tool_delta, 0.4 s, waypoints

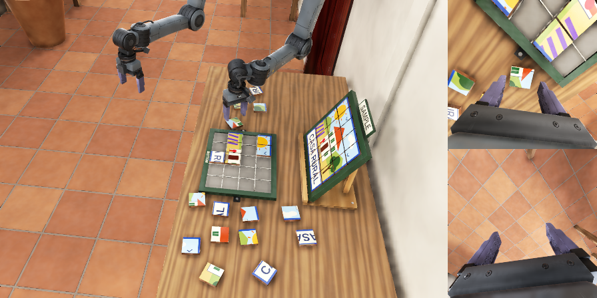R -355 928 1304, 0 100 0, 81 0 -58, 94. L 76 975 1181, 0 100 -1, -89 0 -45, 67. Base. Camera 1873, 2 71 71, 100 -3 0

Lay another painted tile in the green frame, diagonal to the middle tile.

R500500500500500500500 L497498502500500498500 B500500500
